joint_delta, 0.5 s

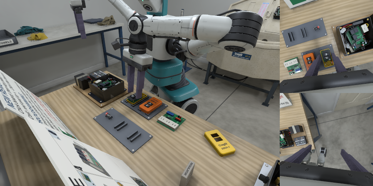R joints 141 27 -113 81 -47 100 -132, 440 -159 1103, 0 0 -100, 0 -100 0, 128. L joints -19 115 42 136 -67 85 -109, 317 283 946, 13 5 -99, 22 -97 -2, 48. Torso joints 254. Base. Camera 517 820 1319, -32 -77 -55, -92 40 -2

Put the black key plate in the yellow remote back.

L483498485509474480506500 B500500500
